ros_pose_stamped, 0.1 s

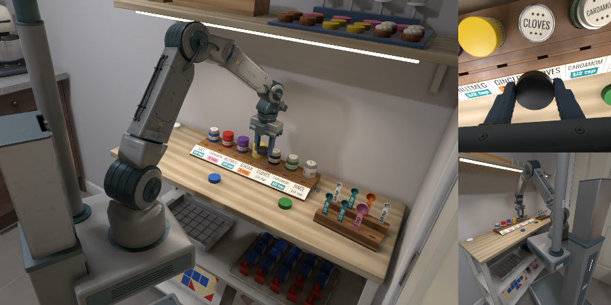R 568 100 955, 0 -1 -100, 28 -96 1, 46. Base. Camera -134 -684 1544, 50 71 -50, 84 -55 6
pose: {position: {x: 0.5676, y: 0.0999, z: 0.9552}, orientation: {x: 0.990, y: 0.142, z: 0.002, w: 0.004}}
gripper: {position: 0.0455}
base: {forward: 0.0000, left: 0.0000, turn_left: 0.000}

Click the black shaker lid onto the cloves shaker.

pose: {position: {x: 0.6140, y: 0.1078, z: 0.9601}, orientation: {x: 0.990, y: 0.138, z: 0.002, w: 0.004}}
gripper: {position: 0.0355}
base: {forward: 0.0001, left: 0.0000, turn_left: 0.000}
